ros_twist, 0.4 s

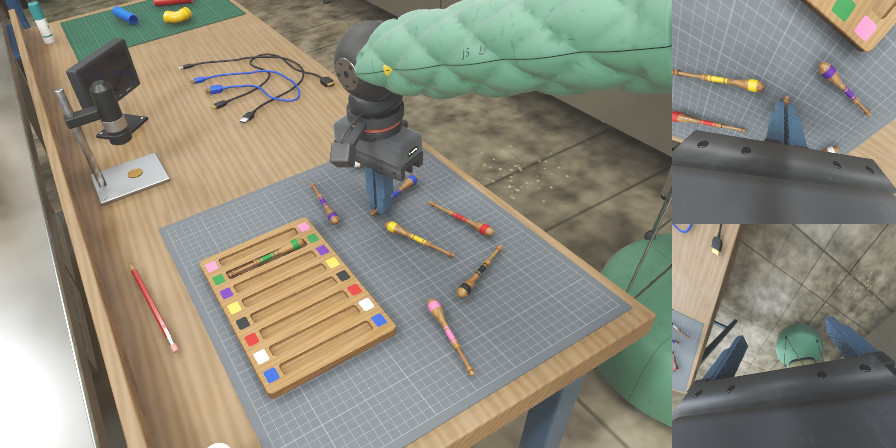R 725 13 224, 0 0 -100, 0 -100 0, 110. L 697 495 14, 0 0 -100, 89 -45 0, 3. Camera 549 1073 501, 26 -71 -66, -96 -27 -9

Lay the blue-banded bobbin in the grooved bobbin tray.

right_twist: {linear: {x: 0.000, y: 0.000, z: 0.000}, angular: {x: 0.00, y: 0.00, z: 0.00}}
right_gripper: {position: 0.110}
left_twist: {linear: {x: 0.001, y: 0.003, z: 0.027}, angular: {x: 0.00, y: 0.00, z: 0.00}}
left_gripper: {position: 0.000}
